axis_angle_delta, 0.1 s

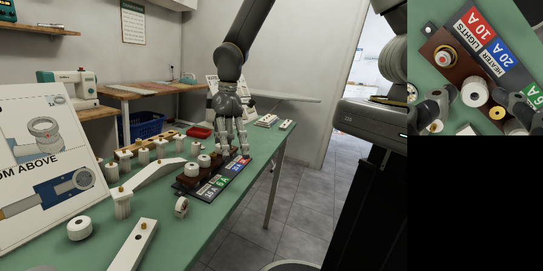R 374 -284 76, 0 0 -100, 5 100 0, 47, tips 0 -36 176, 30 124 157, 0 34 178, -30 125 157. Base. Camera 637 325 340, -29 -89 -34, -96 28 7

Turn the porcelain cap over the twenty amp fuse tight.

position: 0.0 0.1 0.0; rotation: 0.07 0.06 -1.00 0.2; gripper: 3.8; thumb: 0.0 0.5 0.0; index: 0.0 0.0 0.0; middle: 0.0 -0.4 0.0; ring: 0.0 0.0 0.0
base: 0.0 0.0 0.0
